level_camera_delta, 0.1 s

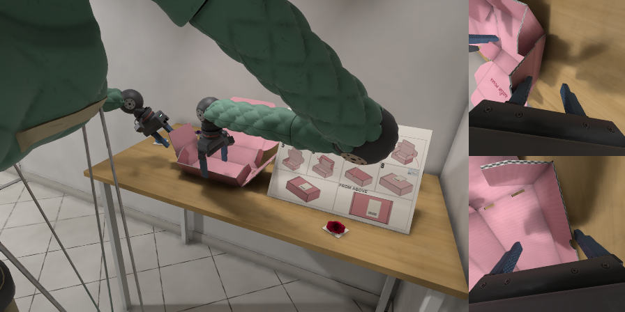R -53 503 944, 6 99 11, -54 13 -83, 104. L -229 477 1087, 64 76 8, -73 58 36, 56. Base. Camera 562, 1 44 90, 100 -3 0

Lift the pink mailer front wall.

R501499499500500501500 L505507497510498510497 B500500500
